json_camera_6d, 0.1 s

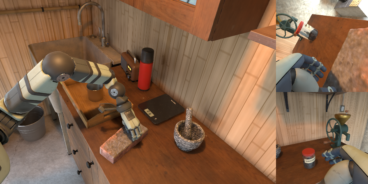R -108 272 362, 22 10 97, 96 16 -24, 81, tips 13 -10 103, 18 89 104, 3 90 105, -11 90 102. L -29 183 814, 7 78 63, -57 -48 66, 33, tips 12 -17 104, 18 -65 105, 4 -60 105, -10 -61 102. Camera 705, 8 -79 -61
{"right": {"position": [-0.108, 0.272, 0.362], "rotation": [0.177, -0.983, 0.057, 0.958, 0.159, -0.237], "gripper": 0.081, "thumb": [0.013, -0.010, 0.103], "index": [0.018, 0.089, 0.104], "middle": [0.003, 0.090, 0.105], "ring": [-0.011, 0.090, 0.102]}, "left": {"position": [-0.029, 0.183, 0.814], "rotation": [-0.816, 0.406, -0.412, -0.574, -0.481, 0.663], "gripper": 0.033, "thumb": [0.012, -0.017, 0.104], "index": [0.018, -0.065, 0.105], "middle": [0.004, -0.060, 0.105], "ring": [-0.010, -0.061, 0.102]}}

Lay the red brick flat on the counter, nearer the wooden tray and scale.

{"right": {"position": [-0.108, 0.272, 0.361], "rotation": [0.176, -0.983, 0.056, 0.959, 0.158, -0.236], "gripper": 0.081, "thumb": [0.013, -0.010, 0.103], "index": [0.018, 0.089, 0.104], "middle": [0.003, 0.090, 0.105], "ring": [-0.011, 0.090, 0.102]}, "left": {"position": [-0.034, 0.182, 0.814], "rotation": [-0.786, 0.430, -0.445, -0.616, -0.472, 0.631], "gripper": 0.050, "thumb": [0.013, -0.006, 0.104], "index": [0.018, -0.072, 0.105], "middle": [0.004, -0.071, 0.105], "ring": [-0.010, -0.073, 0.102]}}
